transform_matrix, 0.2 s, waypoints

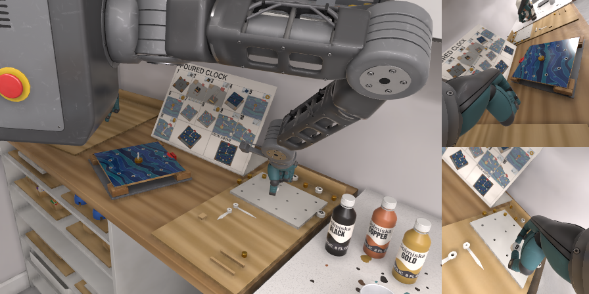R 278 -499 978, 0 0 -100, 94 -35 0, 8, tips 16 30 106, 18 62 108, 7 45 63, -10 43 56. L 621 44 1005, 0 0 -100, 9 100 0, 0, tips 21 -44 80, 17 -48 124, 7 -44 74, -10 -40 66. Base. Camera -573 -341 1522, 89 -1 -45, 2 -100 6
right matrix: 0.347 0.938 0.002 0.278 0.938 -0.347 -0.004 -0.499 -0.003 0.003 -1.000 0.978; gripper: 0.008; thumb: 0.016 0.030 0.106; index: 0.018 0.062 0.108; middle: 0.007 0.045 0.063; ring: -0.010 0.043 0.056
left matrix: -0.996 0.094 0.001 0.621 0.094 0.996 -0.003 0.044 -0.001 -0.003 -1.000 1.005; gripper: 0.000; thumb: 0.021 -0.044 0.080; index: 0.017 -0.048 0.124; middle: 0.007 -0.044 0.074; ring: -0.010 -0.040 0.066
base: 0.000 0.000 0.000

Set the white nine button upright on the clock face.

right matrix: 0.372 0.928 0.003 0.306 0.928 -0.372 -0.005 -0.451 -0.003 0.004 -1.000 0.989; gripper: 0.000; thumb: 0.016 0.032 0.104; index: 0.019 0.056 0.105
left matrix: -0.996 0.094 0.002 0.621 0.094 0.996 -0.001 0.044 -0.002 0.000 -1.000 1.005; index: 0.017 -0.048 0.125; ring: -0.010 -0.040 0.067
